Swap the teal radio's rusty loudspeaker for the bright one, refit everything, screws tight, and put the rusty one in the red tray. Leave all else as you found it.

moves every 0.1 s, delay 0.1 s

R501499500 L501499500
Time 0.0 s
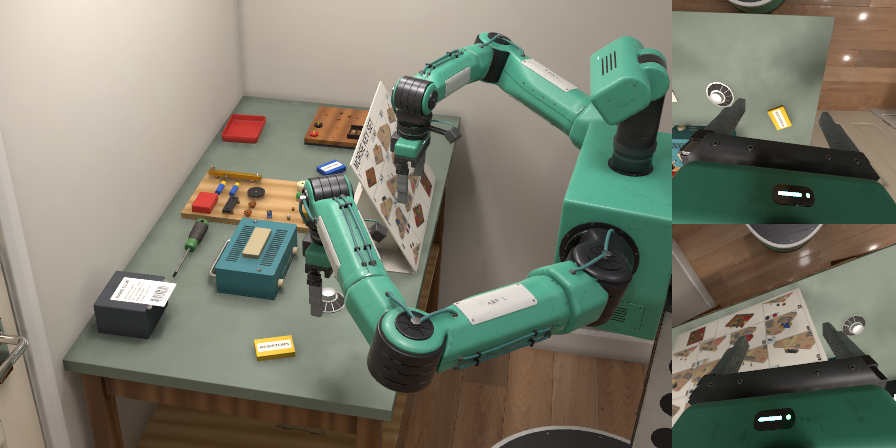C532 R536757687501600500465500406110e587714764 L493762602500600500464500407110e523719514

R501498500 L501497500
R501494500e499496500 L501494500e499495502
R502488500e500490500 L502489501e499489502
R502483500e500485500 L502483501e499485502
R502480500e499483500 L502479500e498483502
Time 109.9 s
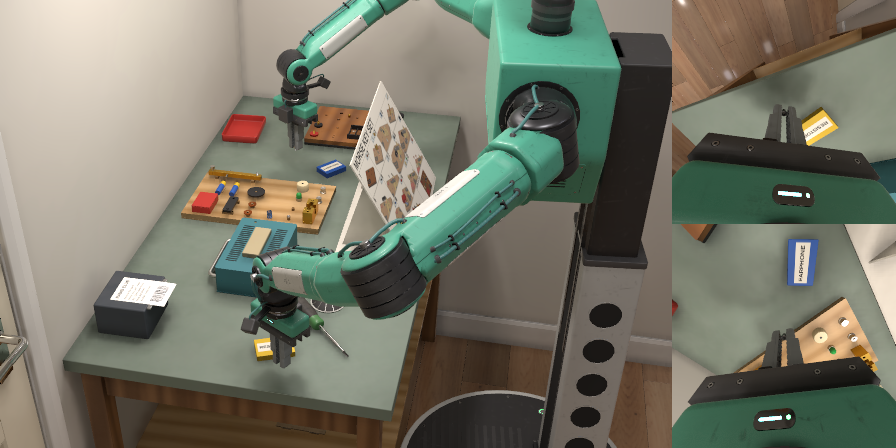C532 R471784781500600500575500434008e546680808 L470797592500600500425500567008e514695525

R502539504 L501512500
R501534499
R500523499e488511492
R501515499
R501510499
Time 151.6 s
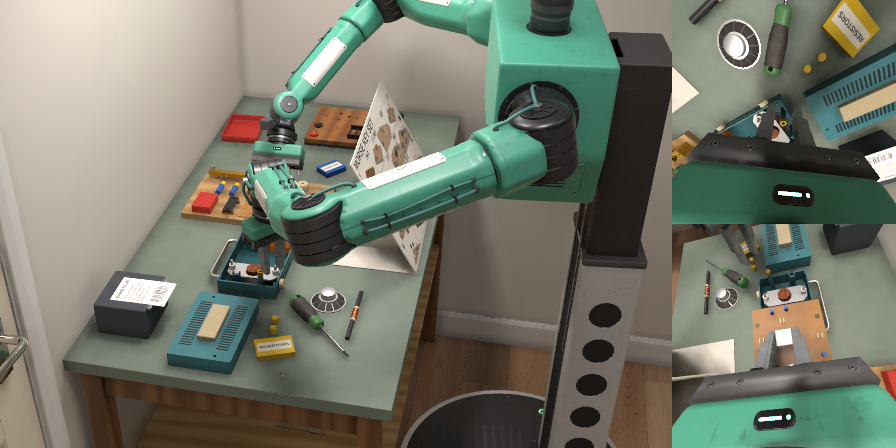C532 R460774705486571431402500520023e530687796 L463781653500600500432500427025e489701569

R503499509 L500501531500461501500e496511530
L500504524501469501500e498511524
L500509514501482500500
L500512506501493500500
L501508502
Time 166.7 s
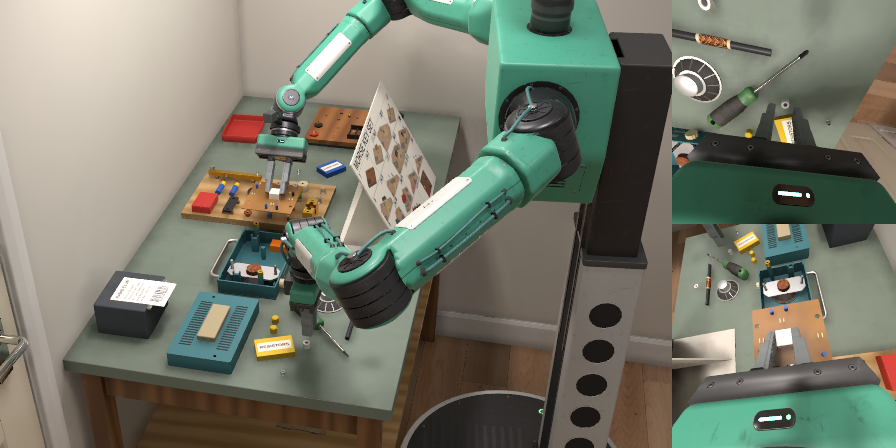C532 R461774708486571431402500520023e531687797 L482787614500600500480500402040e509700531

L482482534e476497530
L477494543
L475499547
L475500547
L475499547
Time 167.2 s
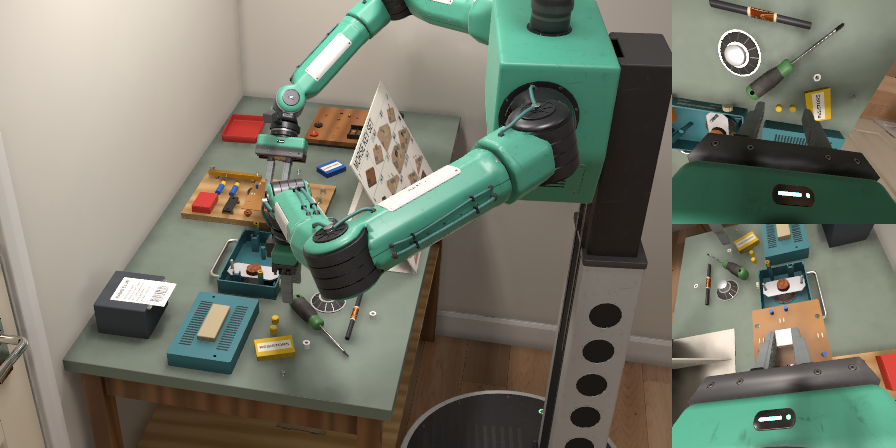C532 R461774708486571431402501520023e531687797 L471781634501600500480500402056e496701551

L475499547e480504550
L475499546e483502550
L474499546500501501500
L475500544
L479502539
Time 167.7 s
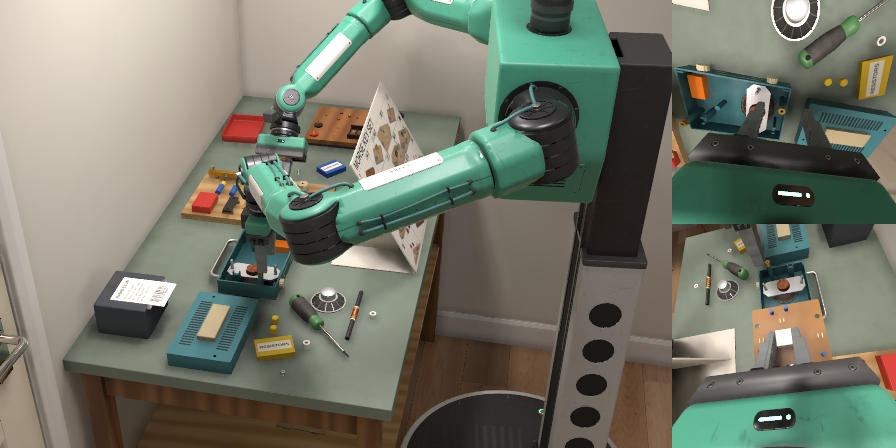C532 R461774708486571431402500520023e531687797 L456781660501600499479500402056e487704577

L487508524
L494513511
L498510502
hold
hold
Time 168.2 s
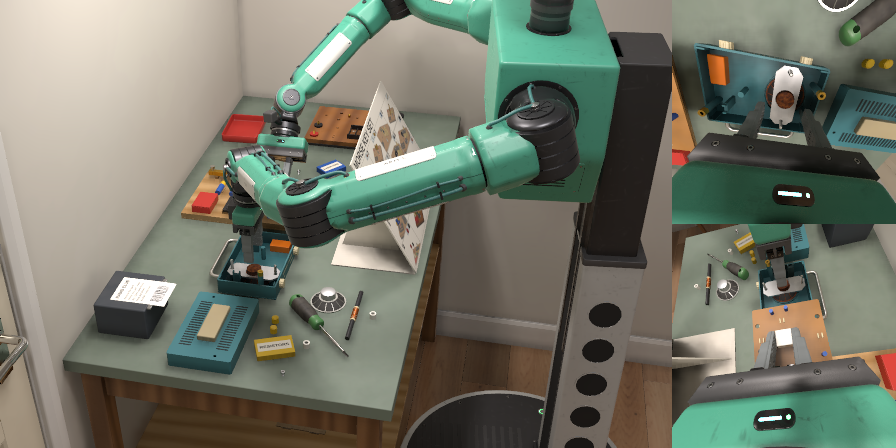C532 R461774708486571431402500520023e531687797 L451785669500600499479500402056e487707586

hold
L501507498
L501514498
R501499499 L501520498
L501521499e503510507
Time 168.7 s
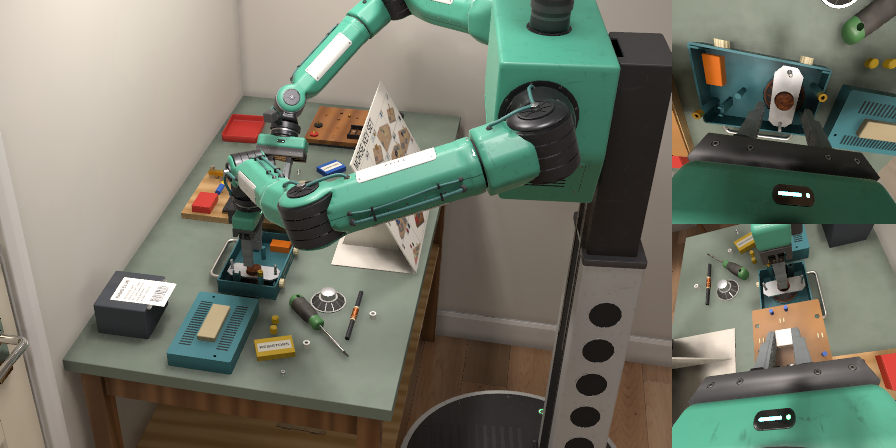C532 R461774708486571431402500520023e531687797 L451789669500600500479500402056e488710587

L501520499e503508506
L501516499
L501509498
hold
hold
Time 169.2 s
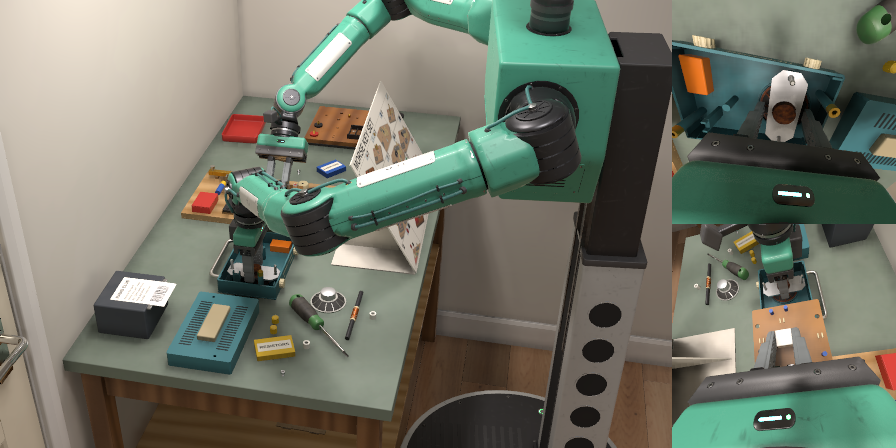C532 R461774708486571431402500520023e531687797 L451798669500600500479500402056e489713589

L501499499500500501460
L501499499500500501460
L501499499500500500460
L501499499500500500490
L501499499500500500490
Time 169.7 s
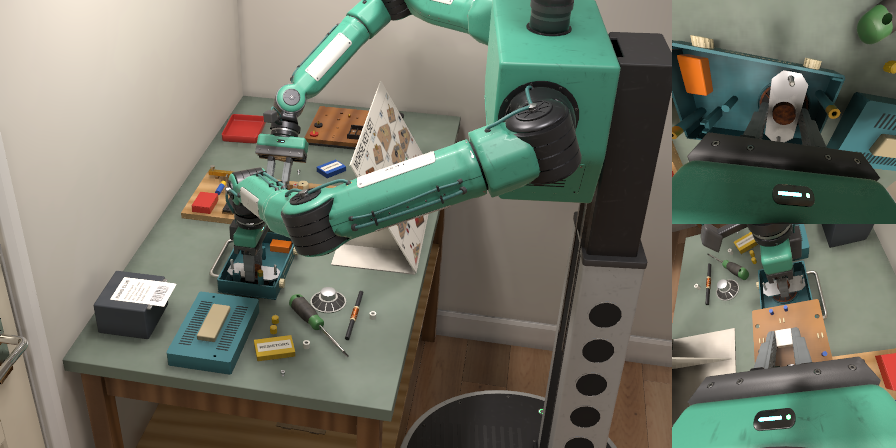C532 R461774708486571431402500520023e531687797 L451798669500600499479499402045e489713589

L501499499501500500490
hold
L501499499500500500500
hold
hold
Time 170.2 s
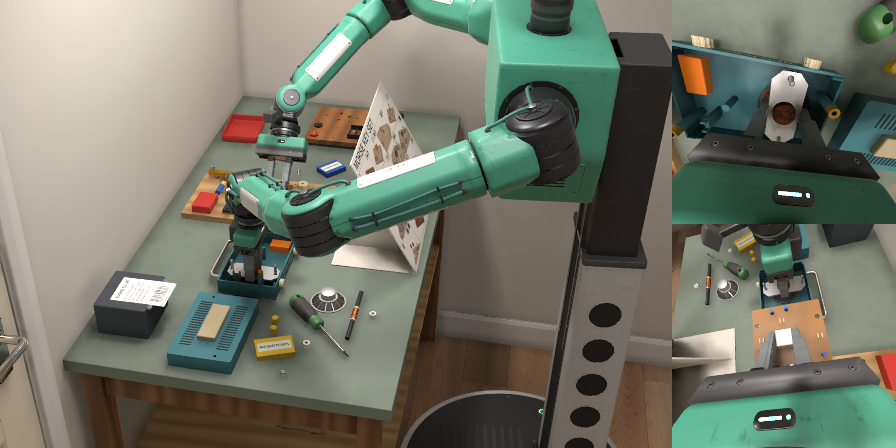C532 R461774708486571431402500520023e531687797 L451798669500600500479500402045e489713589

hold
L501490499
L501481499
L500474499
L502471498
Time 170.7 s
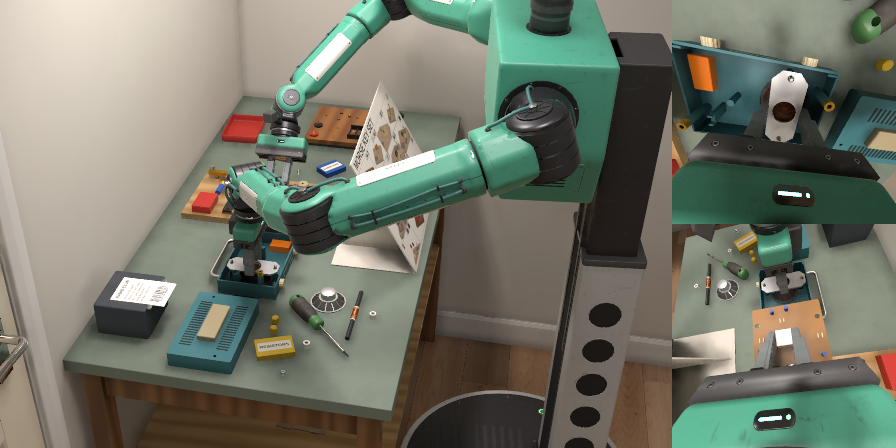C532 R461774708486571431402500520023e531687797 L451792669500600500479500402045e488710587

L506469491e496483487
L511472480e498483476
L518482466e503489463
L524493456e508496455
L526499451e512497451
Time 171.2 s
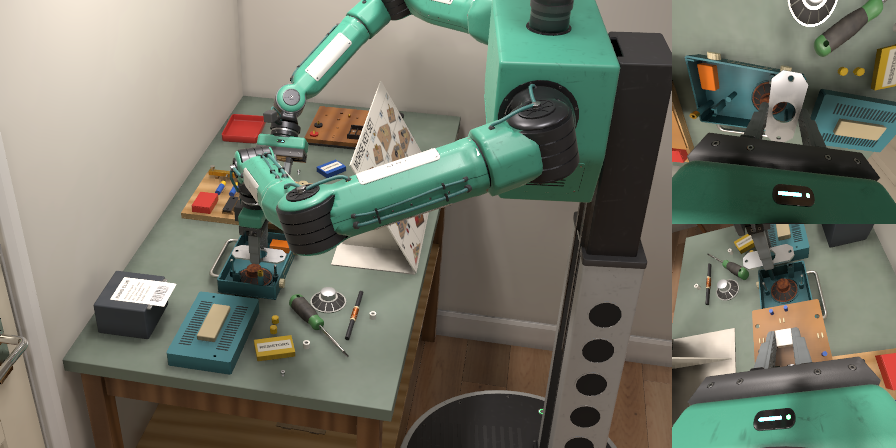C532 R461774708486571431402500520023e531687797 L458780656499600500479500402045e489703570

L527500450e515497451
L527499451e517496453
L527500451e520495454
L527500451e523495455
L527499451e525494456
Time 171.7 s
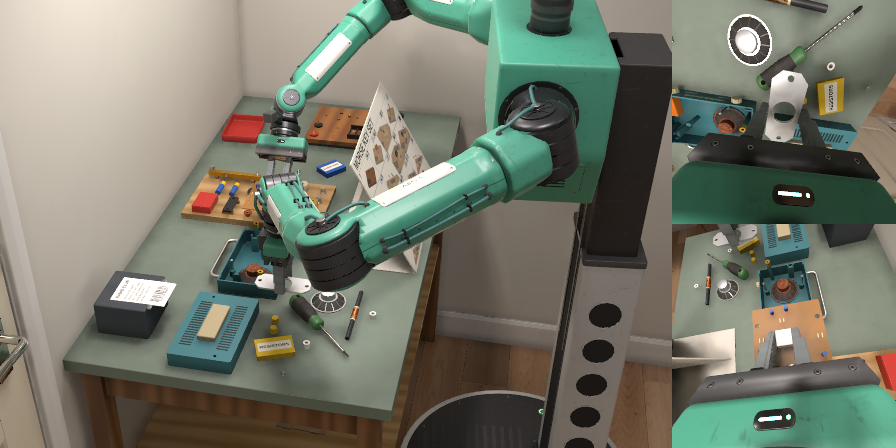C532 R461774708486571431402500520023e531687797 L472781630499600500479500402045e499700544

L527499450e528492456
L527499451
L527499452
L526501452
L522510461
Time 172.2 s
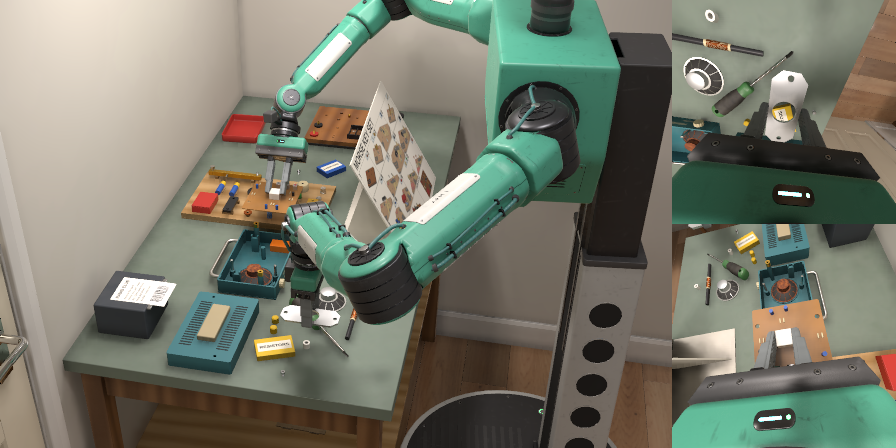C532 R461774708486571431402500520023e531687797 L486781604499600500479500402045e518696521

L516520472
L509533485
L502541495e496515507
L501535501
L501524501
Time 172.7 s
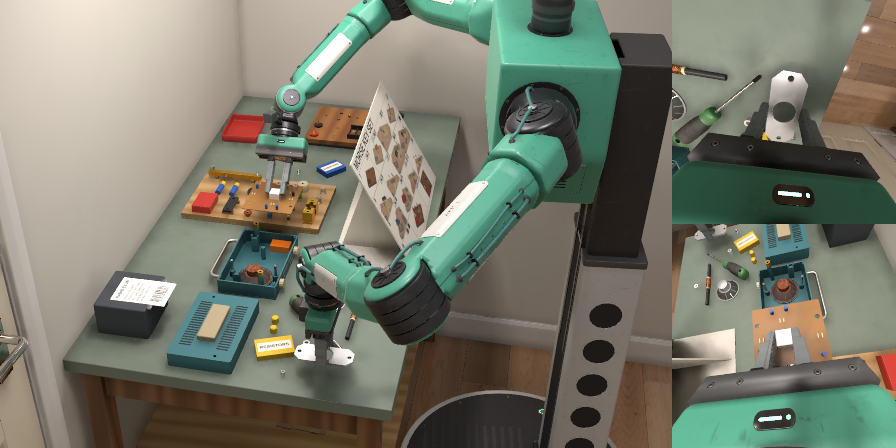C532 R461774708486571431402501520023e531687797 L490798597500600500479500402045e522701519

L501515500
L501511499500500500511
L501506500
hold
hold
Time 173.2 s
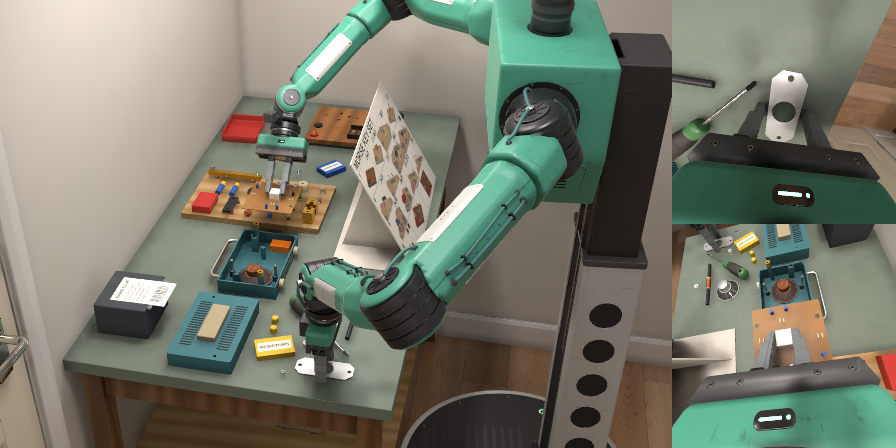C532 R461774708486571431402500520023e531687797 L490803597500600500479500402056e521704520

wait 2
L501491500
L501481500
L501467500
L500458502500499500492e502481493
L497456508e496482499
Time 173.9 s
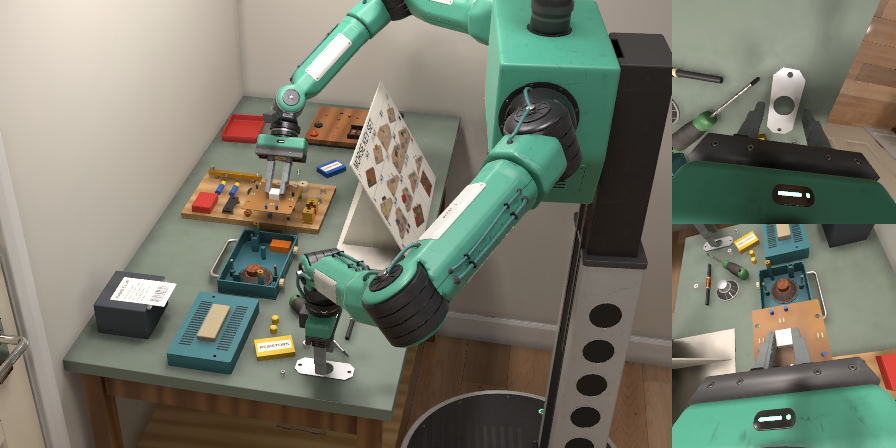C532 R461774708486571431402500520023e531687797 L490793597500600500479500402056e523698517

L493463516e488488507
L486480529e476499520
L479493540e466506533
L476499546e464510539
L476499547e466510542
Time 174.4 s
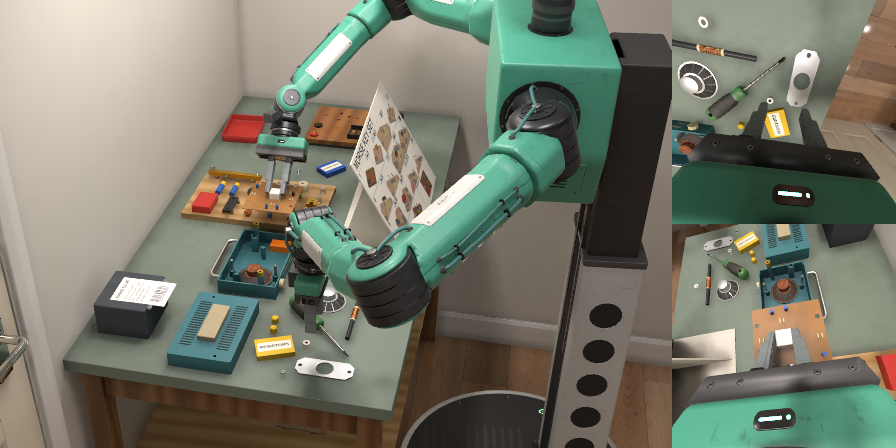C532 R461774708486571431402500520023e531687797 L482781611500600500480500402048e510698529

L477499546e469507542
L477499546
L477499546
L477499545
L476499546
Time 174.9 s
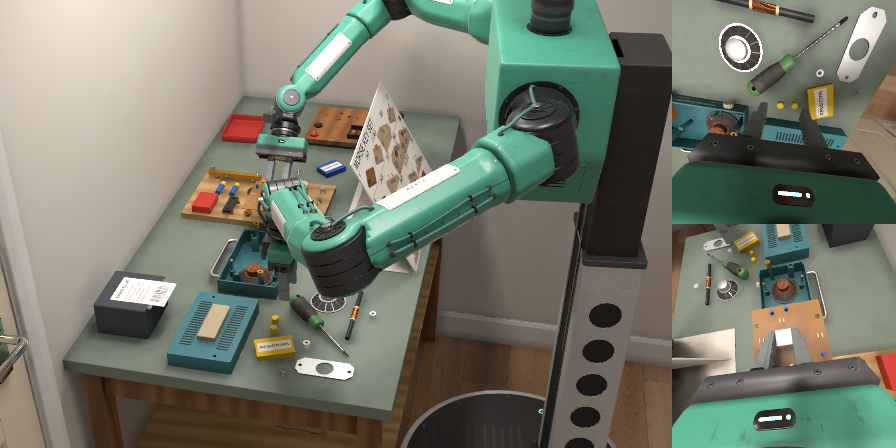C532 R461774708486571431402500520023e531687797 L469781635500600500480500402048e495702552

L476500545e482505548
L477499545e484502548
L477499544e487502549
L478500541
L481502536
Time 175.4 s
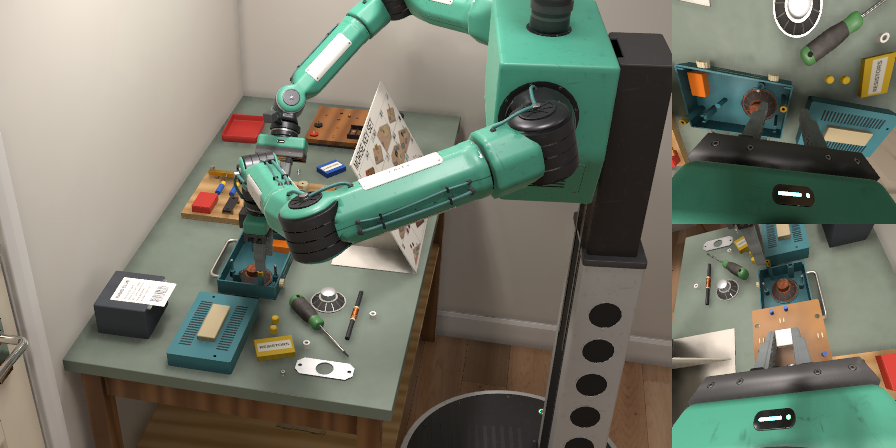C532 R461774708486571431402500520023e531687797 L456781660501600500480500402048e487703577

L488508523
L495513510
L499510501
hold
hold
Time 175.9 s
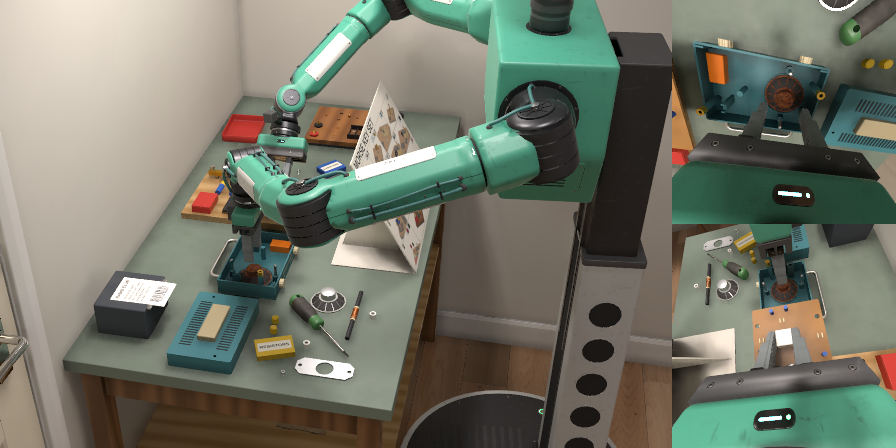C532 R461774708486571431402500520023e531687797 L451785669500600500480500402048e487706586

hold
L501506499
L501513499
L501519499500501500500
L502520498
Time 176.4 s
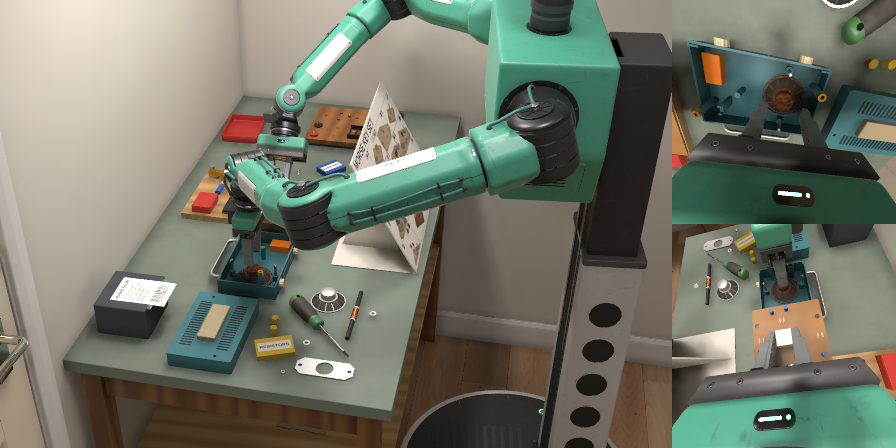C532 R461774708486571431402500520023e531687797 L450789669500600500480500402048e488709587

L502519498
L501515499e502506506
L501508499
hold
L501499499
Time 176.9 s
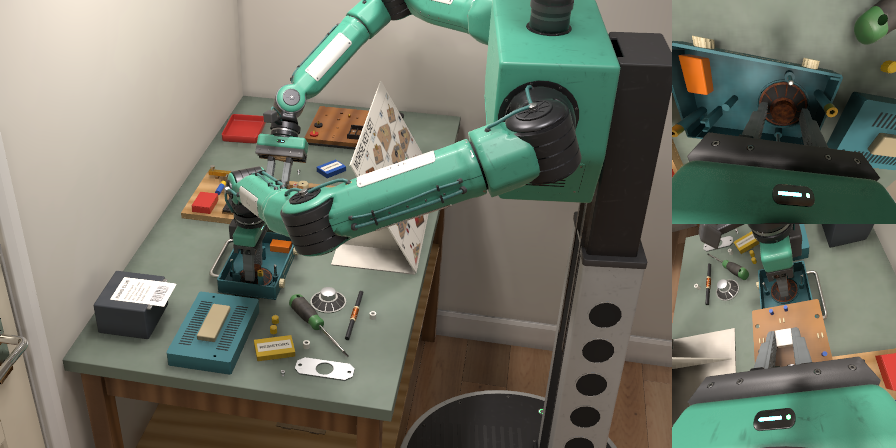C532 R461774708486571431402500520023e531687797 L451797669500600500479500402048e488712588

L501499499500500500460
L501499499500500500460
L501499499500500500460
L501499499501500501490
L501499499501500501490
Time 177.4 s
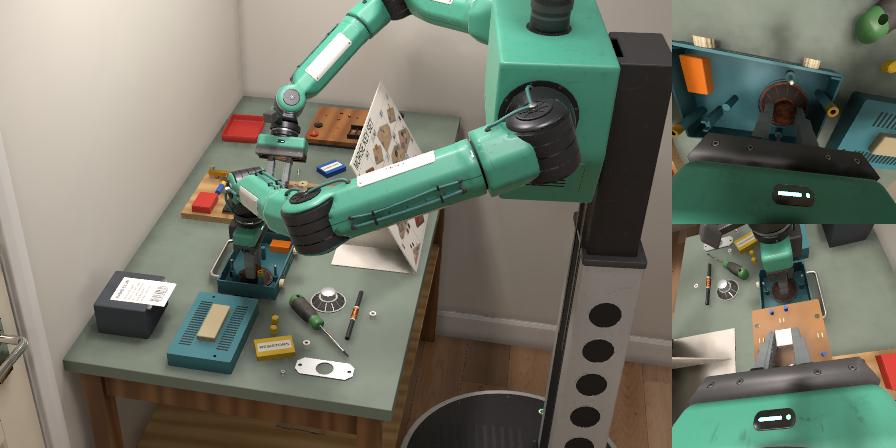C532 R461774708486571431402500520023e531687797 L451797669500600500479500402031e489712588

L501499499500500500490
hold
hold
L501499499
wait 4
L501499498
hold
hold
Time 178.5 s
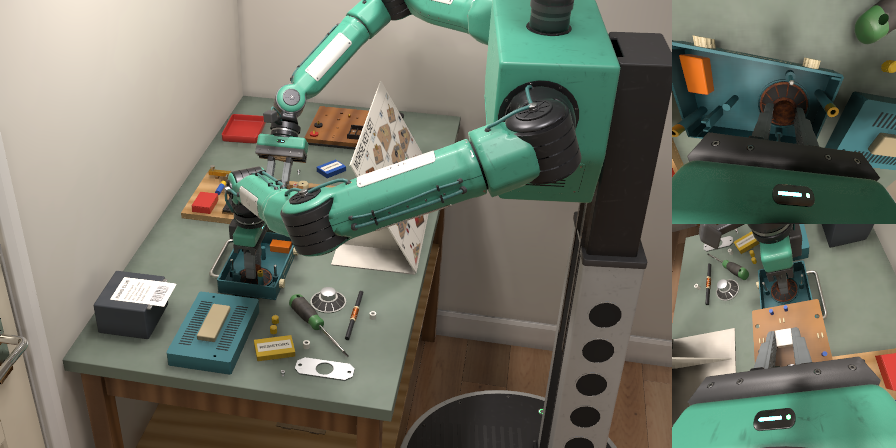C532 R461774708486571431402500520023e531687797 L451797669500600500479500402031e489712588

L501491499
L501483499
L501475499
L502470499
L504462499
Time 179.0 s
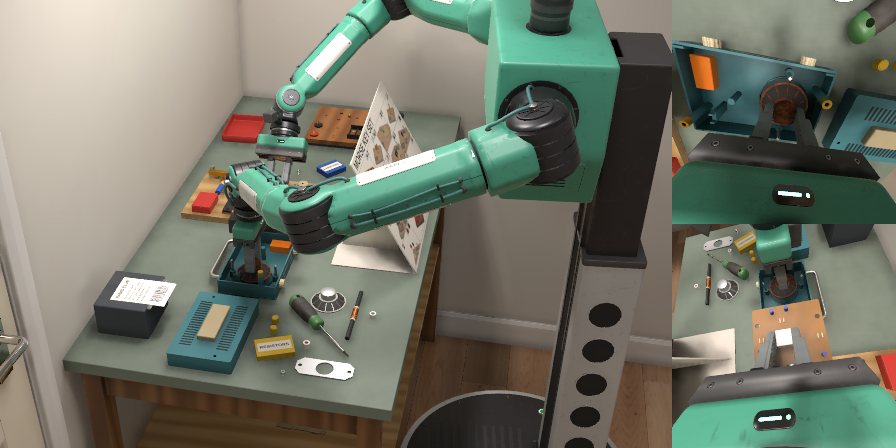C532 R461774708486571431402500520023e531687797 L451790668500600500479500402031e487708585

L510460499500501500500e495479492
L526470499500503500500e497484489
L543486498500506500500e500494487
L553496497500507499500e502501487
L552500497500507499500e502503491
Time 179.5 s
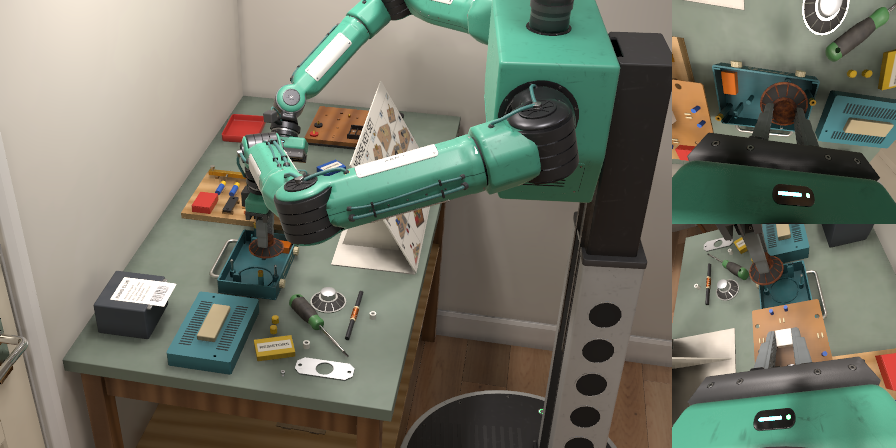C532 R461774708486571431402501520023e531687797 L464776668499600500473500404031e487702578

L543512497500505499500
L533525498500504500500
L518536498
L507540499
L501533499
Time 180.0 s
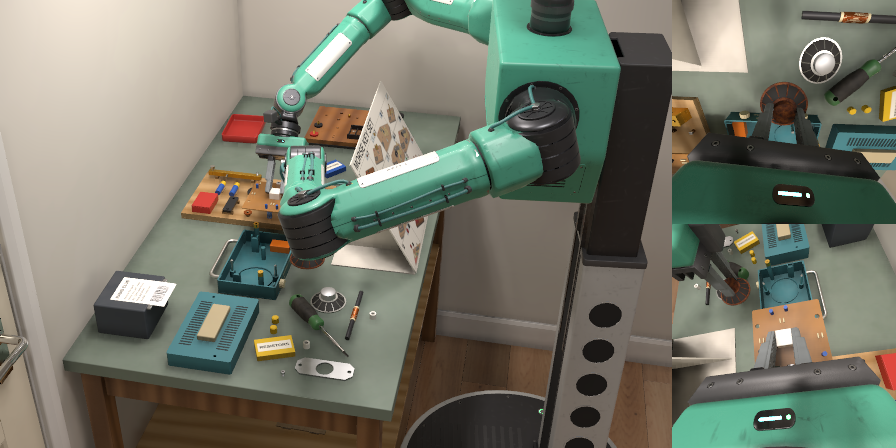C532 R461774708486571431402500520023e531687797 L481788668500600500466500406031e489710578

L501522499e503510505
L501514499
L501510499500500500517
L501505499
hold
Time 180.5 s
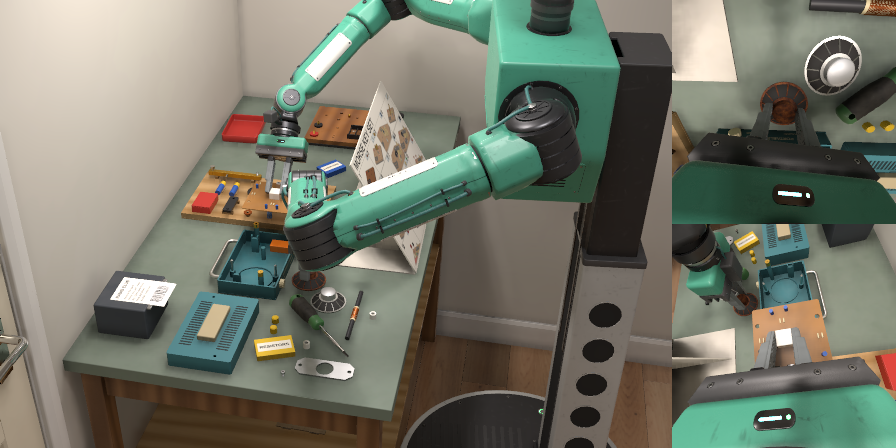C532 R461774708486571431402500520023e531687797 L481798668500600500466500406048e490714580

hold
hold
hold
L501490499
L501479499
L501465497
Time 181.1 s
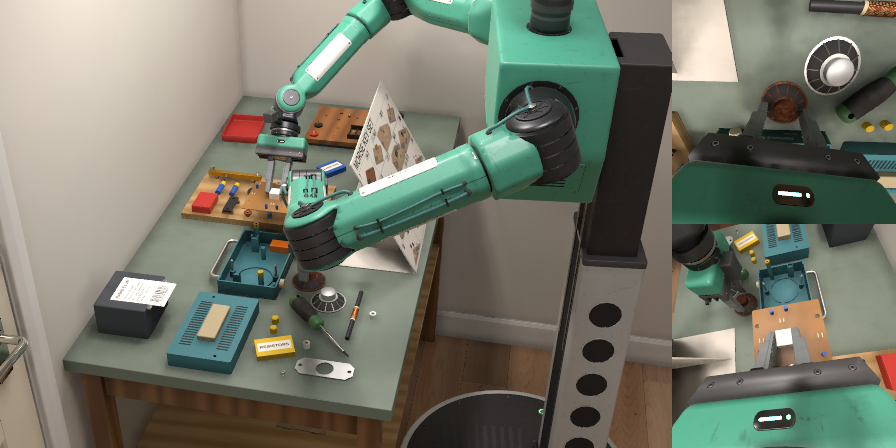C532 R461774708486571431402500520023e531687797 L481794668500600500466500406048e490712579

L503458493e494477489
L511465479501496500500
L519482463500493500500
L522499455500491500500
L521509458500492499500
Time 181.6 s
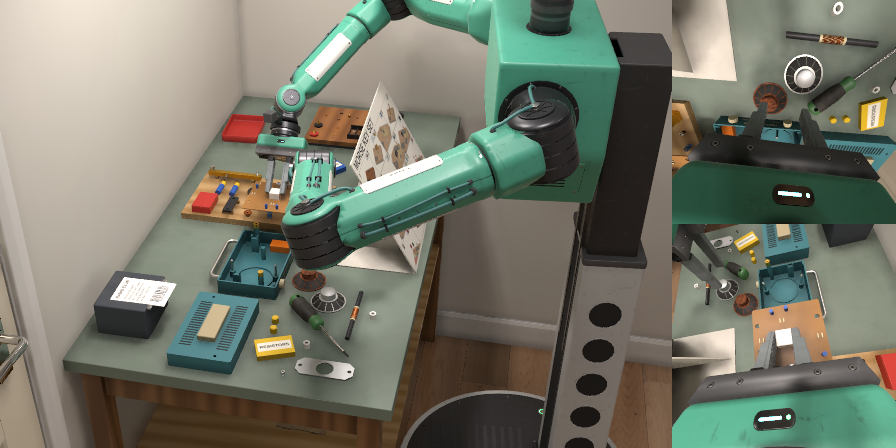C532 R461774708486571431402500520023e531687797 L487782655499600500474500403048e491705564

L514517473500495499500
L506519490e505508494
L502513498e500503502
Le499500502
hold
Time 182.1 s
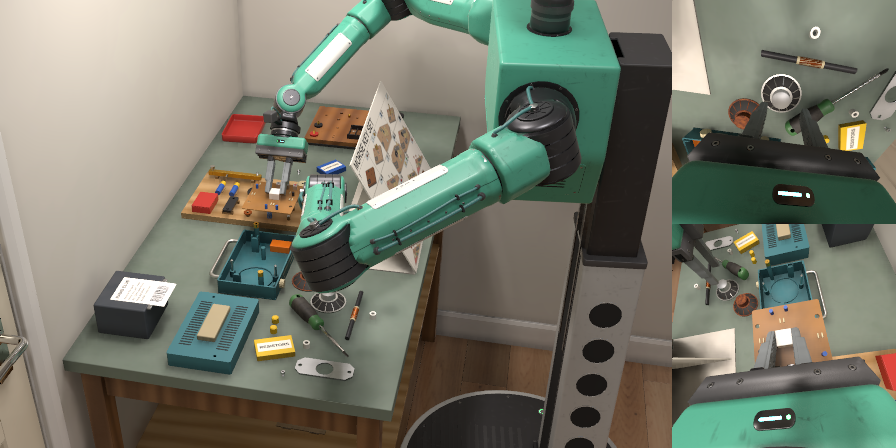C532 R461774708486571431402501520023e531687797 L491789648500600500479500402048e494708558

hold
L503503502
L505509504
L505515503
L503518501
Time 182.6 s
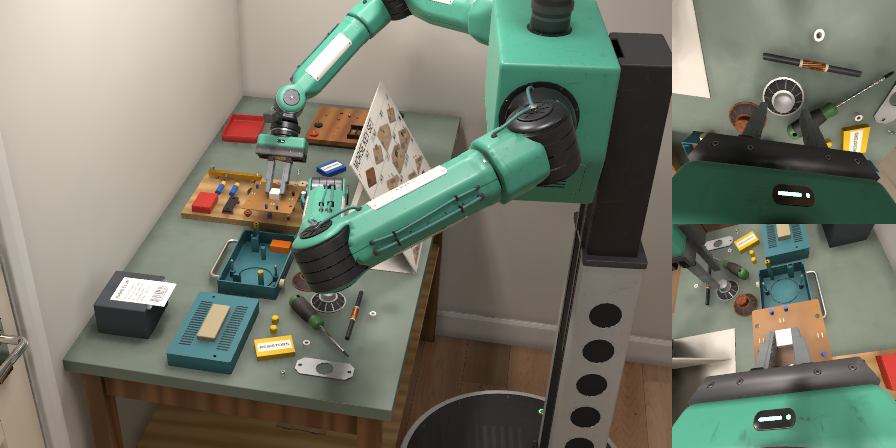C532 R461774708486571431402500520023e531687797 L492792649500600500479500402048e495711560

L501517499
L501514499
L501508499
hold
hold
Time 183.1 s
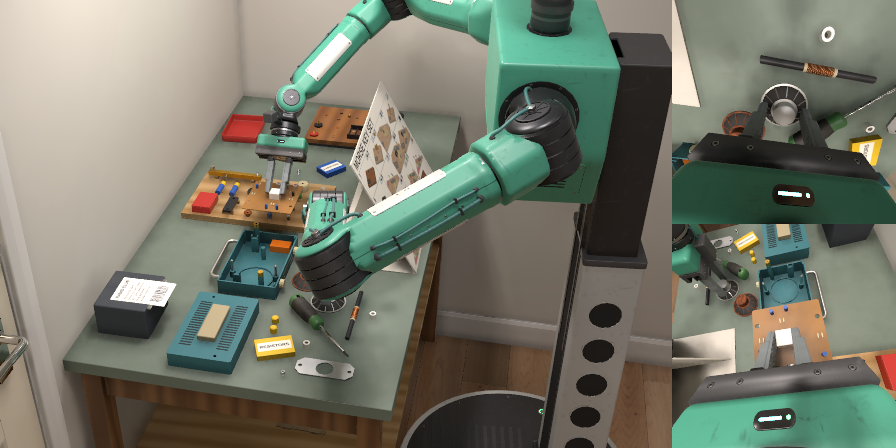C532 R461774708486571431402500520023e531687797 L492798649500600500479500402048e496714561

L501499499500500500460
L501499499500500500460
L501499499500500501460
L501499499500500501490
L501499499500500500490
L501499499500500500490
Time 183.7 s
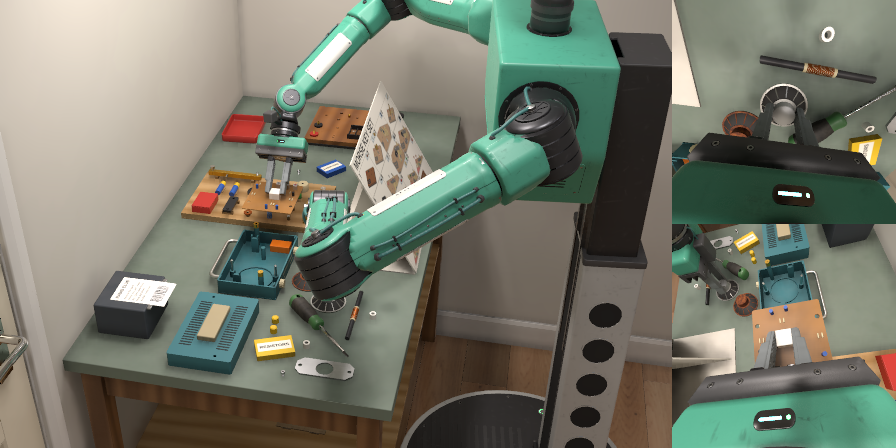C532 R461774708486571431402500520023e531687797 L492798649500600500479500402031e496714560

hold
hold
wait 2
L500491500
L500480500
L500466500e495482496
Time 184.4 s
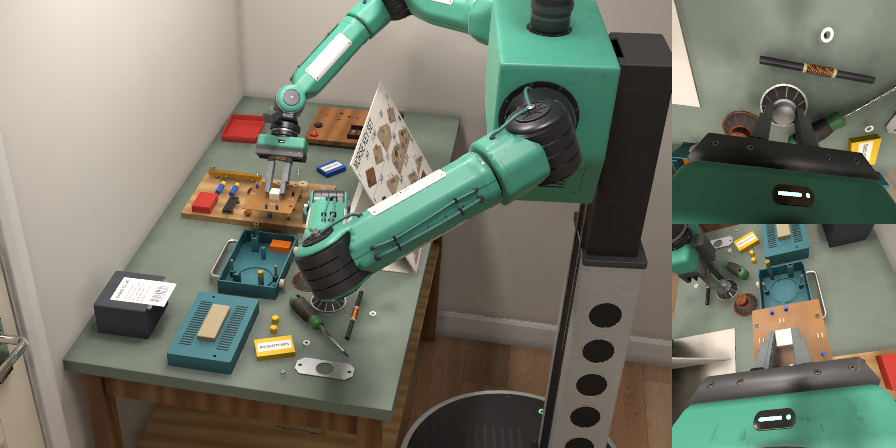C532 R461774708486571431402500520023e531687797 L492796649500600500479500402031e495712560

L500456500e493475496
L493457503
L485465508
L471480514
L459493519
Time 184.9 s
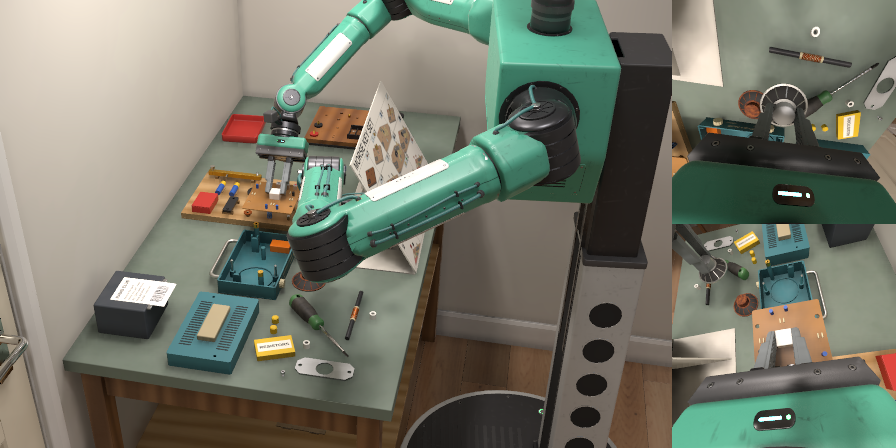C532 R461774708486571431402500520023e531687797 L487777651499600500478500402031e491702561

L453498522
L453499523e491498530
L454499523e491497533
L455500521e493499533
L461507518e496505531
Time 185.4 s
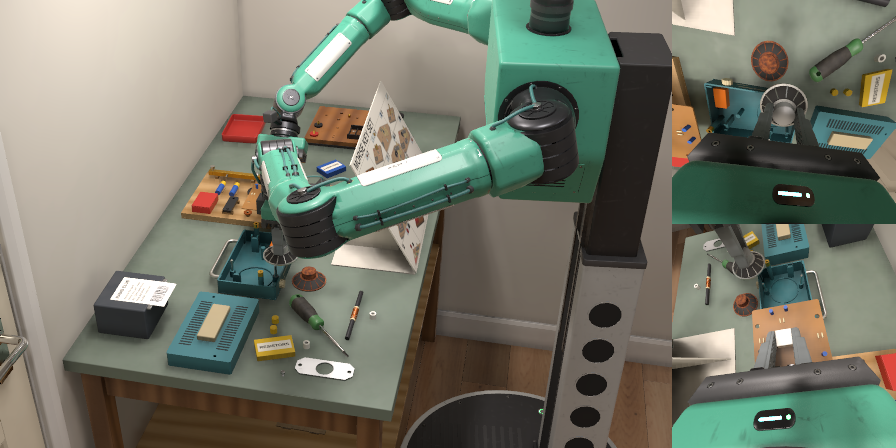C532 R461774708486571431402500520023e531687797 L462776663500600500478500402031e487701577

L470514513e498509528
L484519507e501511518
L495518501e502510509
L501512499
hold
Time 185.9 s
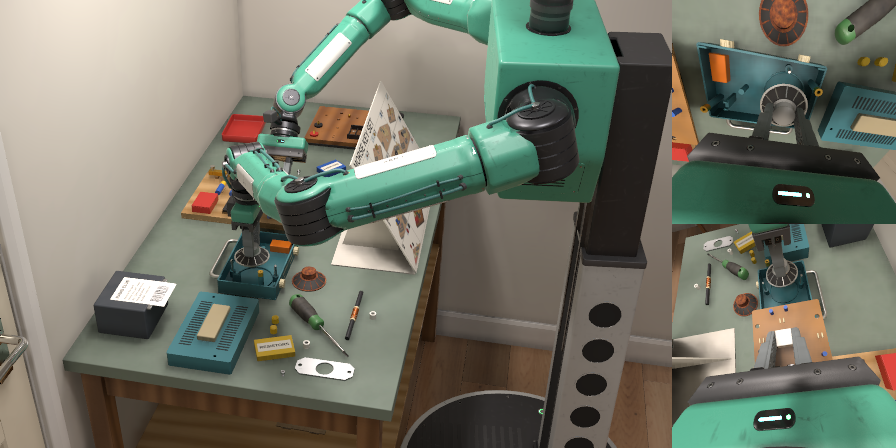C532 R461774708486571431402500520023e531687797 L451784668500600500479500402031e487705585

hold
hold
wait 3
L501504498500499500500
L502510498
L502514499
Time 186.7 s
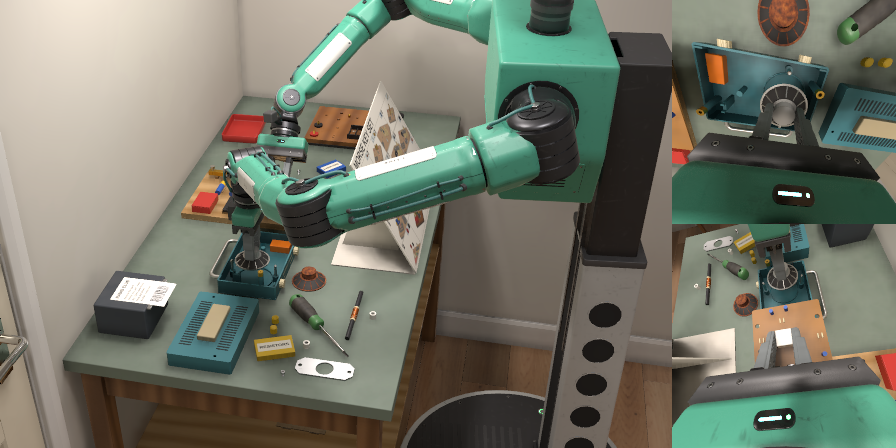C532 R461774708486571431402500520023e531687797 L451786668500600500479500402031e487707585

L501514499
L501515499
L502515499
L501514499
L501511499
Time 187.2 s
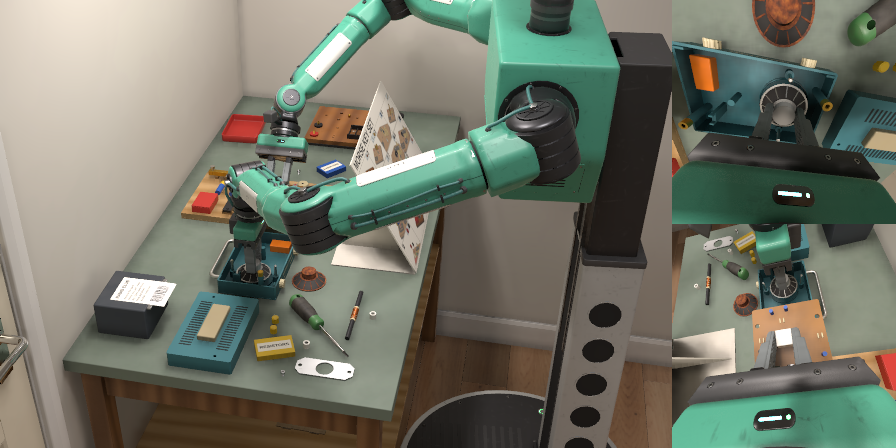C532 R461774708486571431402500520023e531687797 L451795668500600500479500402031e488712587

L502506499
L501501499
hold
hold
L501499499
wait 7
L501499499500500500517
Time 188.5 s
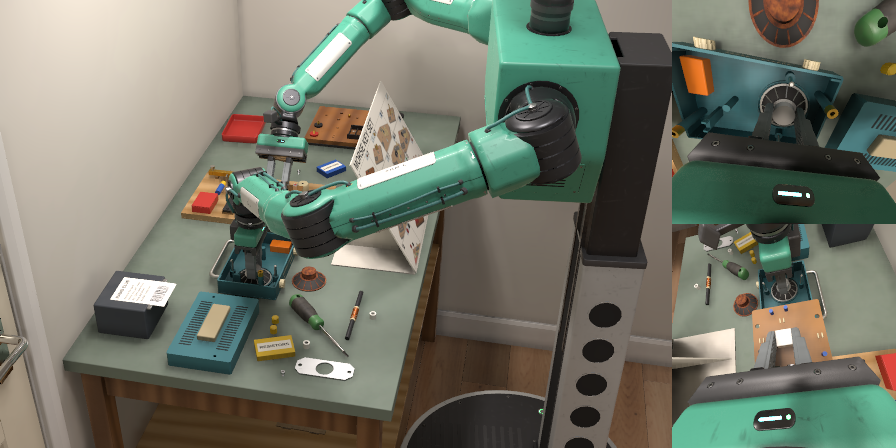C532 R461774708486571431402500520023e531687797 L451797669500600500479500402031e489713588

hold
hold
hold
L501497499
L501490499
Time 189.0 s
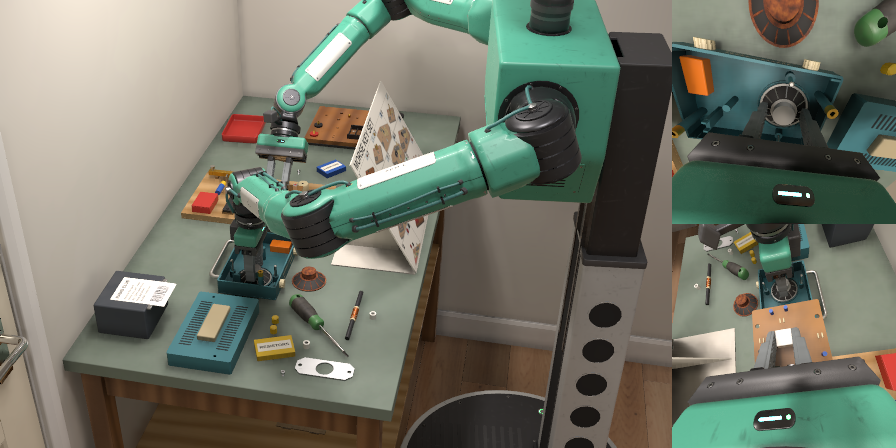C532 R461774708486571431402500520023e531687797 L451797669500600500479500402048e489713588

L501480499
L501467498
L504460493500500500508
L511469479e498483474
L519484465e503489462
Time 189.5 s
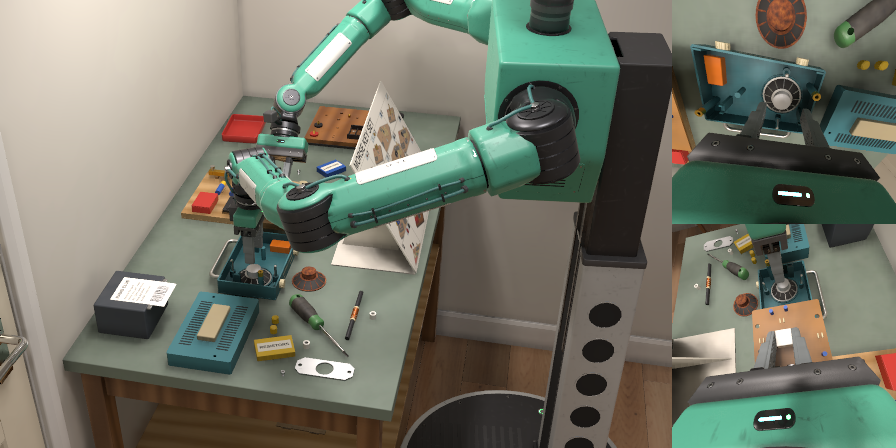C532 R461774708486571431402501520023e531687797 L453782665499600500479500402056e487705580

L524494455e508494455
L526498453500500499500e512497453
L527500452e515497452
L526500452e517497454
L526500452e520496454
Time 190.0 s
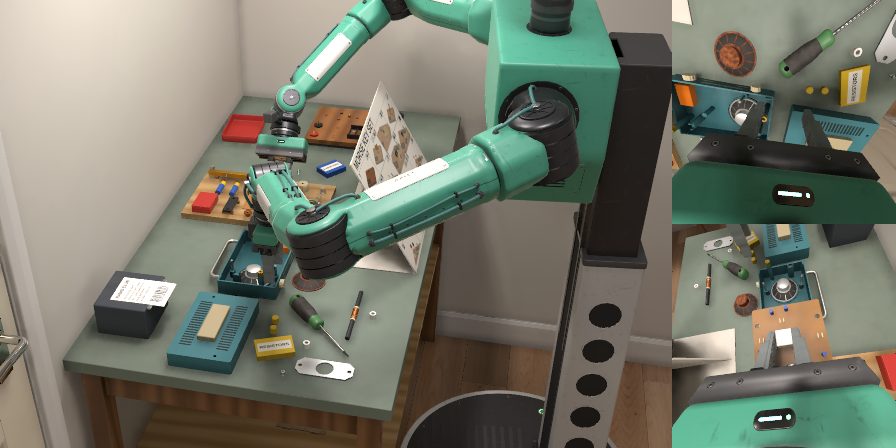C532 R461774708486571431402500520023e531687797 L466781641500600500479500402056e494702554

L526500452e522495456
L526500452e525494456
L527500452e527493458
L526499452
L526499453
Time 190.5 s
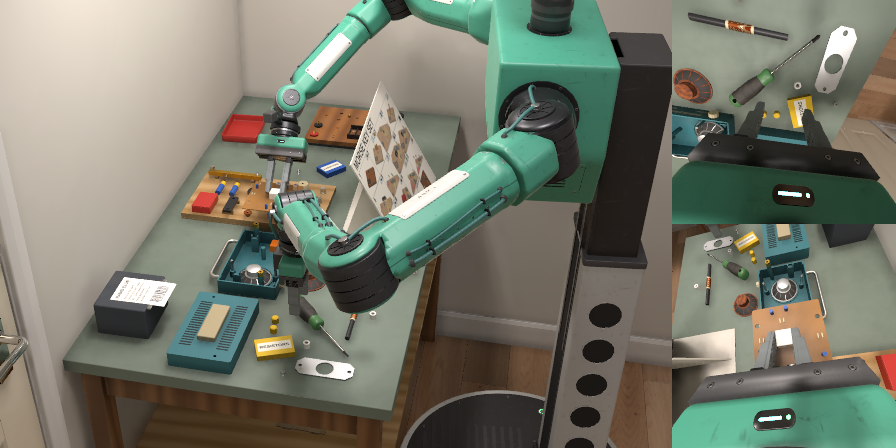C532 R461774708486571431402500520023e531687797 L480781615500600500479500402056e509699530

L526500454
L524504457
L517516469
L510526483
L504527493e499508503
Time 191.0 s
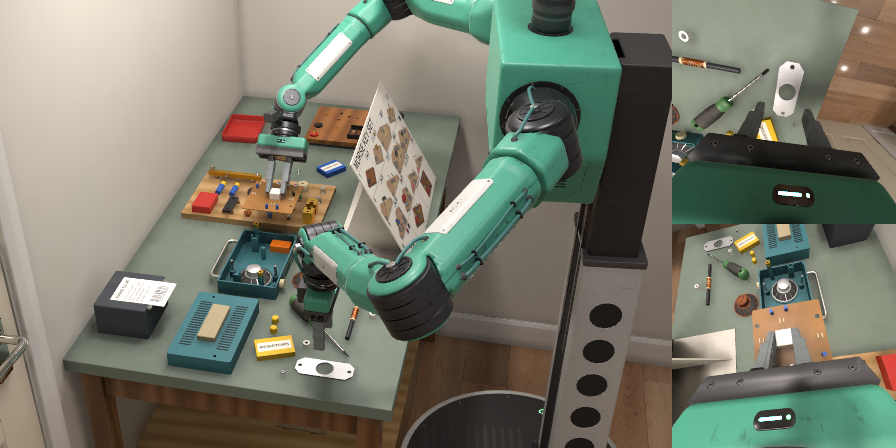C532 R461774708486571431402500520023e531687797 L490787597500600500479500402056e524698517

L501521499
L500511501
hold
hold
hold
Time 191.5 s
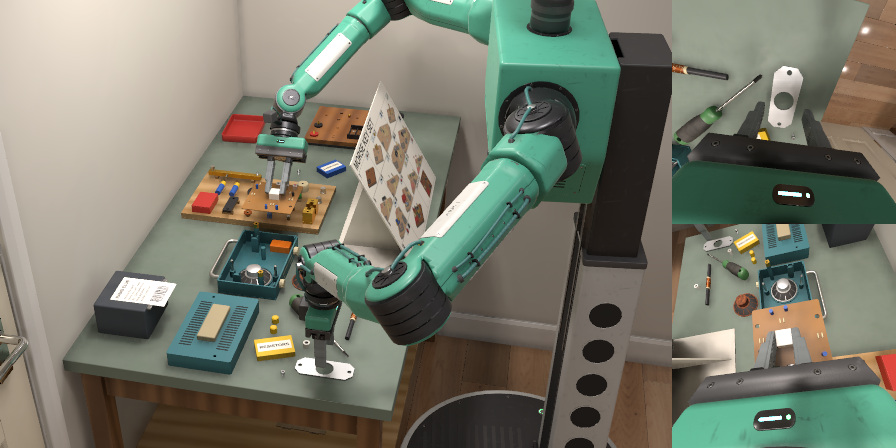C532 R461774708486571431402500520023e531687797 L490793596500600500479500402056e523700518

L501499500
hold
hold
L501499501
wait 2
L501500500
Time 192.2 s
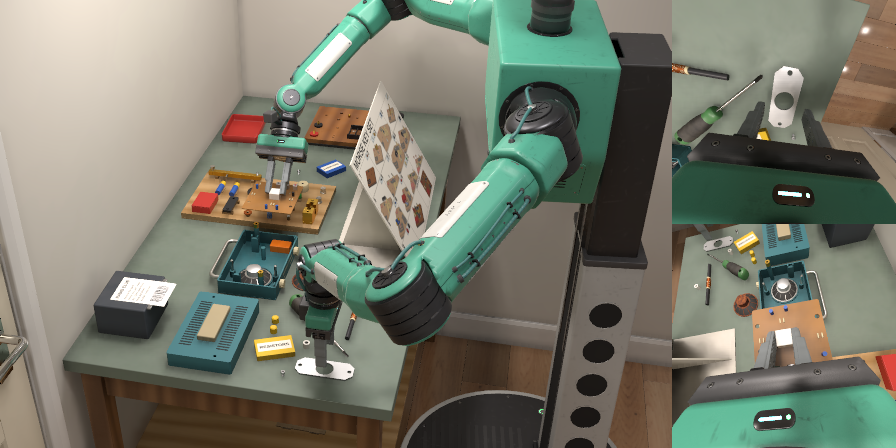C532 R461774708486571431402500520023e531687797 L490793597500600500479500402056e523700518

L501505500
L501510500
L501515500
L501517500
L502516501
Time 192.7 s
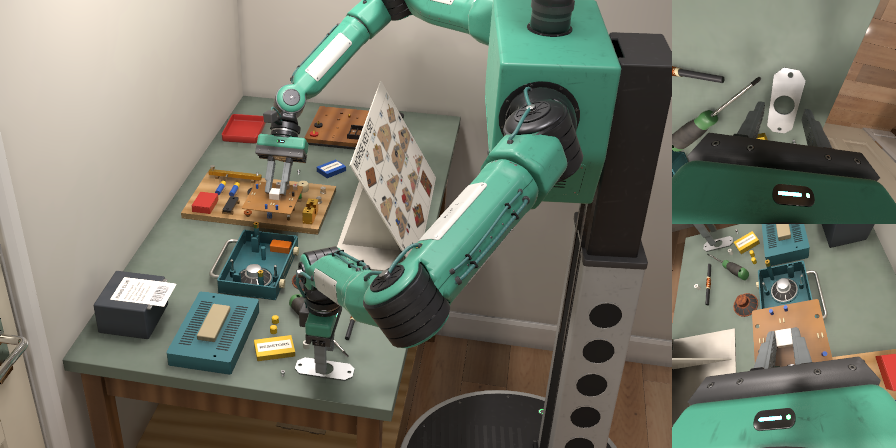C532 R461774708486571431402500520023e531687797 L490799597500600500479500402056e522703519

L501513501
L501507500
hold
hold
L501499500500500500460
L501499500500500500460
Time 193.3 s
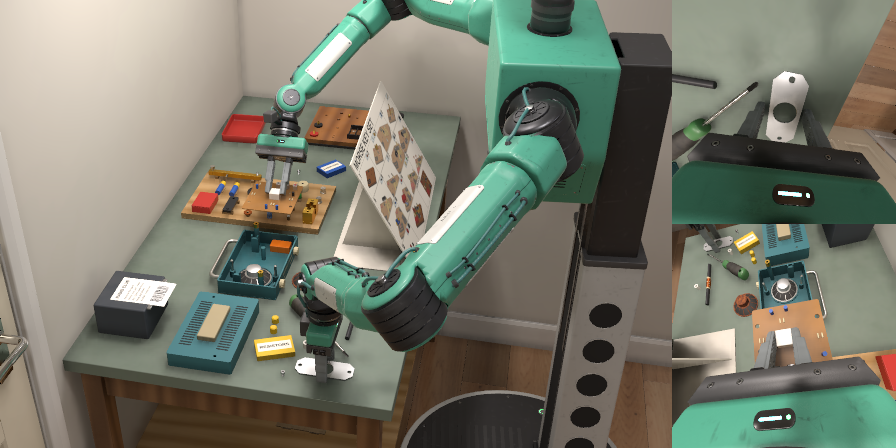C532 R461774708486571431402500520023e531687797 L491803597500600500479500402056e522705520

L500499500500500500460
L500499500500500500490
L501499500500500501490
L501499500500500501490
hold
